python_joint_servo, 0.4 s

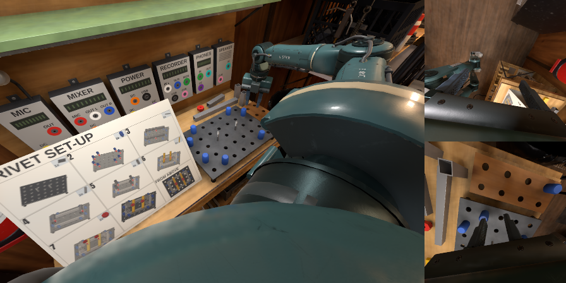R joints 89 88 -103 72 -86 76 54, 354 -640 119, 0 0 -100, -94 -34 1, 37. L joints -3 99 5 142 -84 84 -41, 273 309 213, 1 -1 -100, 100 -7 1, 110. Torso joints 466. Base. Head -49 48. Camera 82 -59 552, 44 -50 -74, -75 -66 0
right.servo_j([1.551, 1.534, -1.803, 1.257, -1.497, 1.335, 0.940])
right.gripper.move(0.037)
left.servo_j([-0.056, 1.720, 0.088, 2.482, -1.460, 1.462, -0.724])
left.gripper.move(0.110)
torso.move(0.466)
base.move(0.000, 0.000, 0.000)
head.move(-0.850, 0.840)

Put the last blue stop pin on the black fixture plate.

right.servo_j([1.533, 1.725, -1.831, 1.275, -1.481, 1.292, 0.762])
left.servo_j([-0.048, 1.721, 0.092, 2.481, -1.450, 1.468, -0.725])
torso.move(0.464)
